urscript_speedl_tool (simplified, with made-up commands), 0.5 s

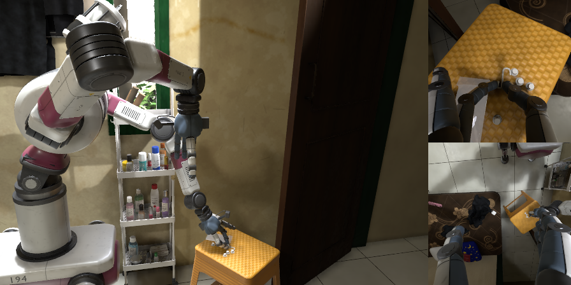R -64 344 886, 0 100 0, -23 0 97, 126, tips 0 -75 145, 23 74 147, 0 74 147, -23 74 147. L 75 830 1203, 57 82 -6, -21 8 -97, 6, tips 0 13 145, 23 -93 137, 0 -10 146, -23 -93 137. Camera 1289, 1 30 95, 100 -3 0

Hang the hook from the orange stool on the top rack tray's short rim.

right: speedl(in_tool([0.000, 0.000, 0.000, 0.00, 0.00, 0.00]), a=5)
right: rq_move(0)
right: set_thumb([0.000, 0.000, 0.000])
right: set_index([0.000, 0.000, 0.000])
right: set_middle([0.000, 0.000, 0.000])
right: set_ring([0.000, 0.000, 0.000])
left: speedl(in_tool([0.033, -0.031, -0.100, -0.14, -0.21, -0.27]), a=5)
left: rq_move(255)
left: set_thumb([0.000, 0.005, 0.001])
left: set_index([0.000, -0.003, -0.001])
left: set_middle([0.000, -0.006, 0.002])
left: set_ring([0.000, -0.003, -0.001])
